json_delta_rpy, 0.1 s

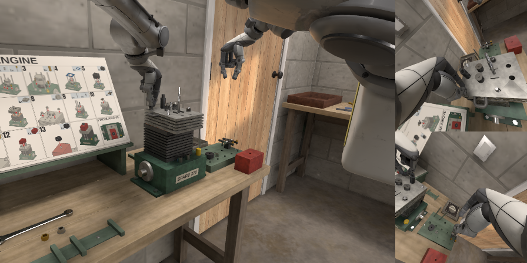R 591 -247 353, 1 0 -100, 100 0 1, 12, tips 15 31 134, 17 70 135, 7 47 80, -11 43 71. L 694 14 259, 0 0 -100, -49 87 0, 0, tips 18 -44 133, 18 -60 134, 7 -48 71, -11 -45 63. Base. Camera 43 512 422, 64 -71 -29, -73 -68 6

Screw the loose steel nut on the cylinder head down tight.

{"left": {"rotation": {"roll": 0.3, "pitch": 0.0, "yaw": 6.6}}}
